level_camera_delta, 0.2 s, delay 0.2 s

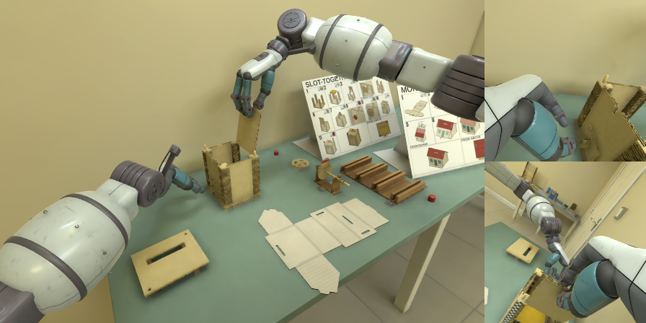R 10 261 732, -19 97 -12, -85 -22 -48, 1, tips 22 47 153, 30 68 154, 6 68 154. L -165 457 651, 59 70 40, 60 -5 -80, 9, tips 21 -37 153, 23 -80 155, 9 -54 93. Base. Camera 517, -3 51 86, 100 6 0

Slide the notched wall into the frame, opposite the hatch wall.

R479502489512500481499t501515495i499491496m500494497 L500500500500500500501t499500500i500500501m500500499 B500500500
